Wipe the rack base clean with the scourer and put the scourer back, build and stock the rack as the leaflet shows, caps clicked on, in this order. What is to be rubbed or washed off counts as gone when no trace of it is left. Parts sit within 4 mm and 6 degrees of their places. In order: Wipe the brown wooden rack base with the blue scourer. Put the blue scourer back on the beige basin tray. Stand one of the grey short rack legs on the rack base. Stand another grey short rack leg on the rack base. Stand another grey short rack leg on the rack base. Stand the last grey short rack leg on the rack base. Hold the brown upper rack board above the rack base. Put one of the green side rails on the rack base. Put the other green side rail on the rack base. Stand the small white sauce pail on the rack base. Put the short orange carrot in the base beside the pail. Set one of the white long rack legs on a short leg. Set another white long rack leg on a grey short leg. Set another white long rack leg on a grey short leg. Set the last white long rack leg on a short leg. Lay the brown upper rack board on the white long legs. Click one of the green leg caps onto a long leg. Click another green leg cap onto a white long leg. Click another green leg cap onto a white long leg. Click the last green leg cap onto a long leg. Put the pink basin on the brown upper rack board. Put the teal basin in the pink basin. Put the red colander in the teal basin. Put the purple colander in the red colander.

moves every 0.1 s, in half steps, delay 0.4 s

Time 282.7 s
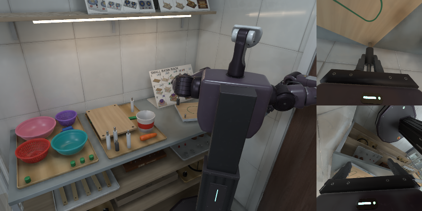C528 R661665532462591517459500409110e716586452 L627685635545582536438499579023e537629562

L498508498
L498508498
L497508497
L497510497
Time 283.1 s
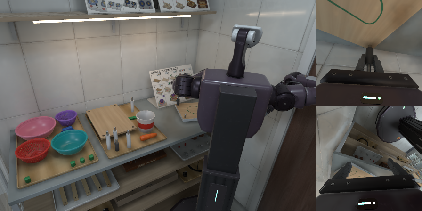C528 R661665532462591517459500409110e716586452 L627687635545582536438499579023e537630562

L497510497
L497508497
hold
hold
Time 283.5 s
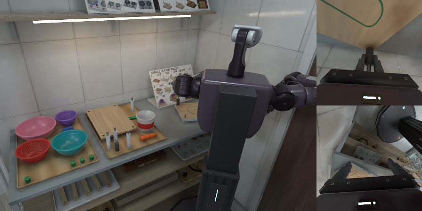C528 R661665532462591517459500409110e716586452 L627690635545582536438499579023e537631562

L498504498498500500521
hold
hold
L498502498
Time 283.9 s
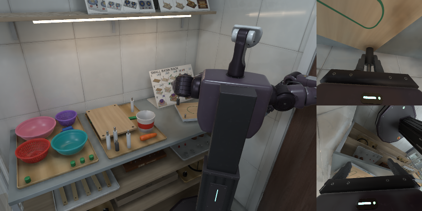C528 R661665531462591517459500409110e716586452 L627690635546581536438499579023e537632561

hold
L497492497
L495472497
L498448498
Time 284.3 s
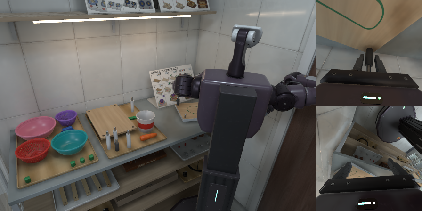C528 R661665532462591517459500409110e716586452 L627691635545582535439500579044e538632561

L498428498
L498418498
L498428498
L500446498
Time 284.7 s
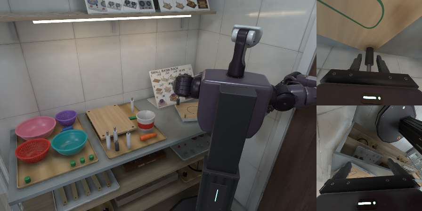C528 R661665532462591517459500409110e716586451 L626687635545582536438500579044e537630562

L500470498
hold
hold
hold
